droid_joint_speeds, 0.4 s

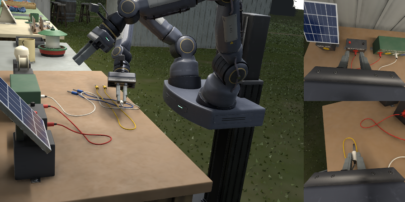R joints 8 49 26 115 61 8 49, 440 56 73, 18 74 -64, 97 -24 0, 13. L joints 1 26 10 89 128 -30 36, 646 217 268, 71 0 -71, 0 -100 0, 30. Torso joints 511. Base. Camera 858 1315 502, -38 -87 -30, -92 37 9

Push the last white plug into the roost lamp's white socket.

[0.69, -0.20, 0.20, 0.13, 0.10, -0.07, -0.17, 1.00, 0.00, 0.00, 0.00, 0.00, 0.00, 0.00, 0.00, 0.73, 0.000, 0.000, 0.000, 0.000]
